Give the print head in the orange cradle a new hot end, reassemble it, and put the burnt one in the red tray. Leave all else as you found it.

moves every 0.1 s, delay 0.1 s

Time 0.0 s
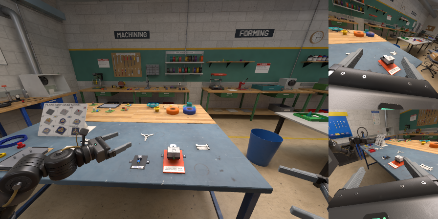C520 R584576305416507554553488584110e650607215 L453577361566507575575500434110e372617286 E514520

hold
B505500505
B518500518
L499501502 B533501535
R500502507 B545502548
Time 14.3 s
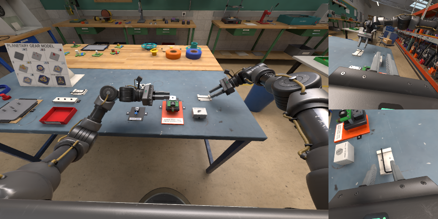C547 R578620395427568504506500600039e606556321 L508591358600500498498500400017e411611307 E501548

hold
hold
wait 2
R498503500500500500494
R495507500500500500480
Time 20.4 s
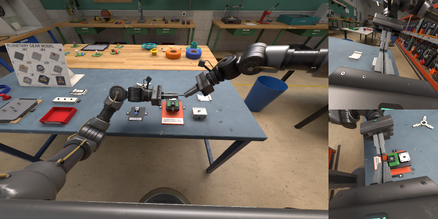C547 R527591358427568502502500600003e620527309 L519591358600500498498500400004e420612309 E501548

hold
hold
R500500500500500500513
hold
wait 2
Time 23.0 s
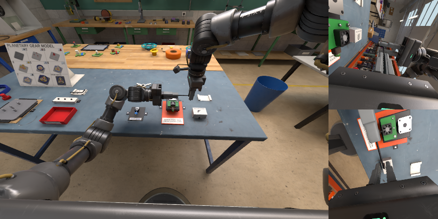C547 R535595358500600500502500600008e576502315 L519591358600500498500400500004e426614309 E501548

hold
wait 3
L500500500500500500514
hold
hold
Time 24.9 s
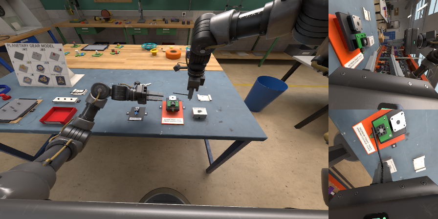C547 R534595359500600500528500596003e576504316 L499595360599516504516409463037e404608307 E501548

R492504507500556500500 L484514504536497515500
R490505509500556500500 L484513505536497514508e482502488
R488505511500556500500 L484512505536498514500e484505486
R487506512500556500500e483512507 L485511505534498514506
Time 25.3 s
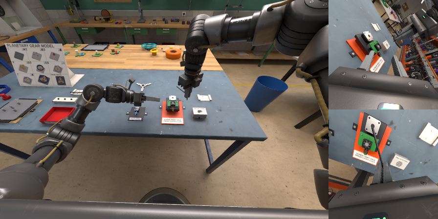C547 R531597362500600500587500549003e574511320 L492601361593531520535444425052e395606303 E501548

R487506513500556500500e481509505 L486511505532497513500
R488507512501556500500e481507504 L488508504527498511503
R489508510501555500500e484511505 L492506502519499508500
R491510508500555500500e486512505 L496503501511499504500
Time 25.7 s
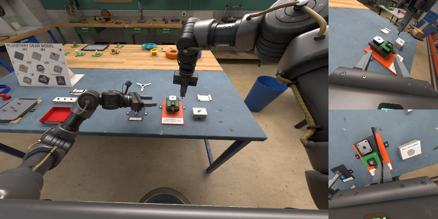C547 R526599367500600500596500472003e567515322 L487606363586535538544490411061e390609297 E501548

R492511508500556500500e486513505
R493510508500556500500e487510503
R494509506500556500500e490510503
R496508504500556500500e494509503
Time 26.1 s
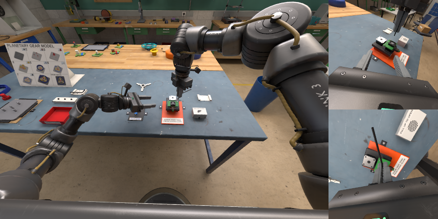C547 R522604371500600500547500412003e561520324 L485606364584534542545500411061e388610295 E501548

R498508501500556500500e498508503
R500508500500552500500e500508503 L500500500
R500507500500543500500e501504501
R500505500500529500500e500501500
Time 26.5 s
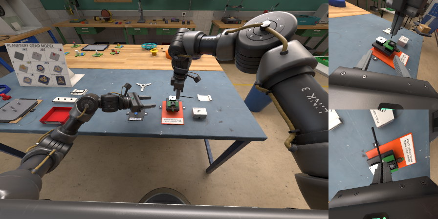C547 R521607372500600500472500404003e559524325 L485606364584534542545500411061e389610295 E501548

R500502500500514500500e500500500
hold
hold
hold
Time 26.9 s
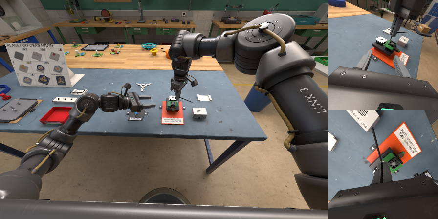C547 R521608372500600500447500415003e560524325 L485606364584534542545500411061e389610295 E501548

hold
R500500499
R501500499
R501501499
R501502499
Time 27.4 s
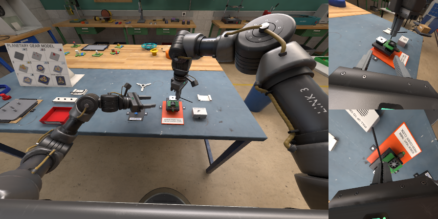C547 R521609372500600500448500415003e560524325 L485606364584534542545500411061e389610295 E501548

R500504499
R500504500
R500503500
hold
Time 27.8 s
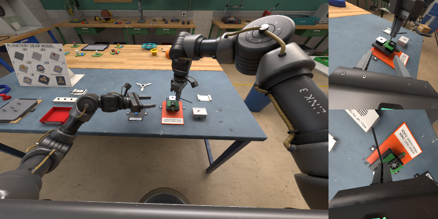C547 R521610372500600500448500415003e560525325 L485606364584534542545500411061e388610295 E501548

hold
R500501500500482500500
R500501501500464500500
R500501501500450500500
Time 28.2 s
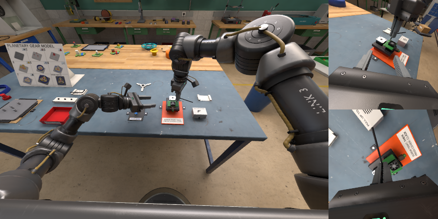C547 R521610372500600500462500408003e560525325 L485606364584534542545500411061e388610295 E501548

R500501501500444500500e494487495
R500501501500441500500
R499501501500441500500e496496498
R499501501500441500500e498501500
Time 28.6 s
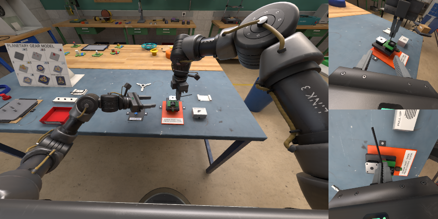C547 R521610373500600500539500408003e558520324 L485606364584534542545500411061e389610295 E501548

R499501501500441500500e498503501
R498501500500441500500e498503501
R498501500500441500500e498501500
R498501500500441500500e499500500
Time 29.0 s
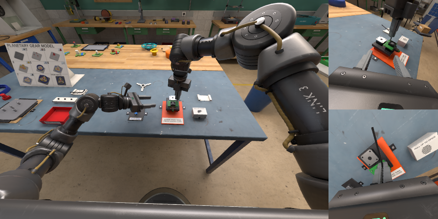C547 R521610373500600500595500468003e557521324 L485606364584534542545500411061e388610295 E501548

R498501499500441500500e499501500
R498501499500441500500e500501500
R498501499500441500500e500501500
R498501498499440500500e500499499
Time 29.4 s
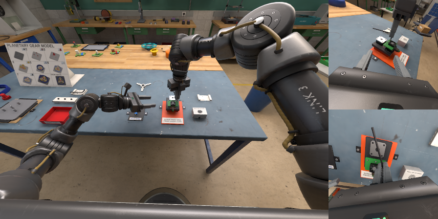C547 R520610373500600500587500549003e556520323 L485606364584534542545500411061e389610295 E501548

R499501498499440500500e501499499
R499501498500440500500e501499500
R499501498500441500500e502502501
R500501498499441500500
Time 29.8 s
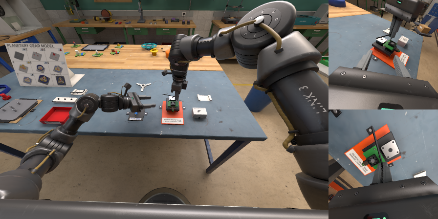C547 R519610372500600501521499598003e556520323 L485606364584534542545500411061e389610295 E501548

R500501498499441500500e501498499
R500501498500440500500
R501501498500443500500
R501501498499455500500
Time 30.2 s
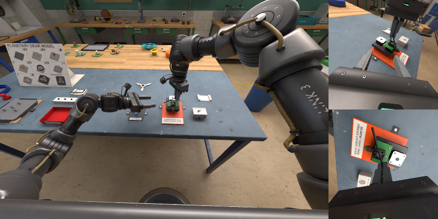C547 R519610372500600501441500581003e556518323 L485606364584534542545500411061e388610295 E501548

R501500499499469500500
R500497499499484500500
R500495499500497500500
R499494500500514500500
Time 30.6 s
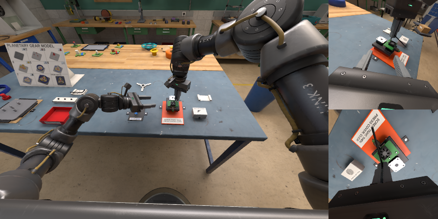C547 R520609371500600500415500553003e555515321 L485607364584534542545500411061e388610295 E501548

R499496500500531500500
R499499501500547500500
R500500502500556500500
R500500502500561500500
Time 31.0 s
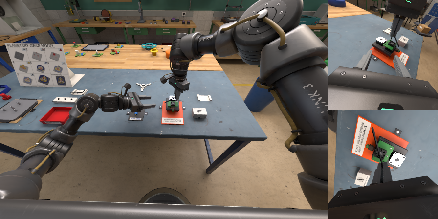C547 R519608371500600500450500587003e556517322 L485606364584534542545500411061e389610295 E501548

R500500502500562500500
R500500502500562500500
R501500501500562500500
R501500501500561500500e500507503
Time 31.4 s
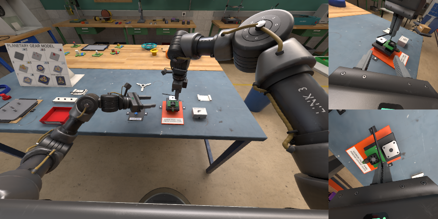C547 R519608372500600500536500593003e557523324 L485606364584534542545500411061e389610295 E501548

R502500501500562500500e499504502
R502500501500563499500e500502500
R502500500500562500500e501499500
R502500500500562500500e501498500
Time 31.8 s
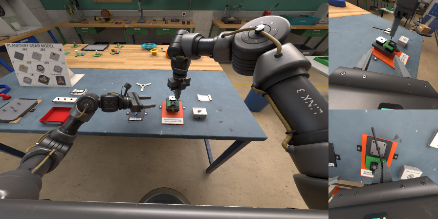C547 R520608373500600500595500531003e558525325 L485606364584534542545500411061e388610295 E501548

R502500500500562500500e502499500
R502500499500563500500e502499500
R501500499500563500500e502500500
R501500499500562500500e502500500
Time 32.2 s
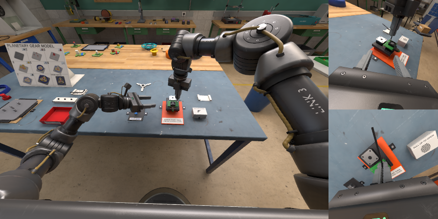C547 R521608373500600500584500446003e559525325 L485606364584534542545500411061e388610295 E501548

R501500498500562500500e502499500
R501500498500562500500e502499500
R501500498500563500500e502500500
R500500498499563500500e501501500
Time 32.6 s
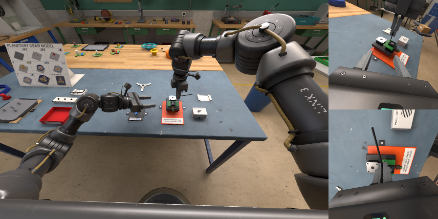C547 R521608372500600500512500401003e560524325 L485606364584534542545500411061e388610295 E501548

R500500498499563500500e501500500
R499500498500563500500e501499500
R499501498500560500500e501500500
R499500499500548500500e500498499
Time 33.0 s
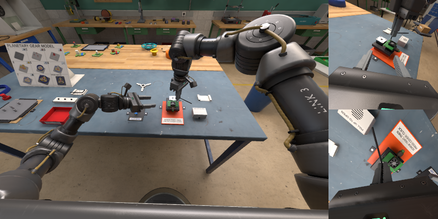C547 R521609371500600500430500428003e560525325 L485607364584534542545500411061e389610295 E501548

R499500499500532500500
R499502499500516500500
R500505499500506500500
hold
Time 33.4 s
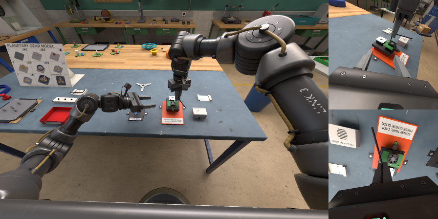C547 R521609371500600500408500461003e560525325 L485606364584534542545500411061e389610295 E501548

hold
hold
R501502501
R501501502
hold
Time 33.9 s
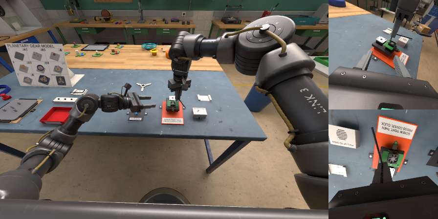C547 R521609371500600500408500462003e560525326 L485607364584534542545500411061e389610295 E501548

hold
R500501500
R500502500
hold
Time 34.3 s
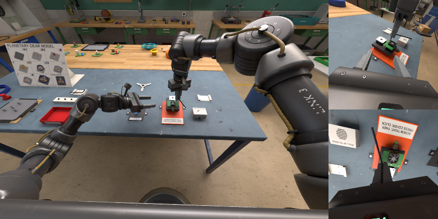C547 R521610371500600500408500461003e560526326 L485606364584534542545500411061e389610295 E501548

hold
R501501500500482500500
R501501500500463500500e498489496
R501501501500449500500
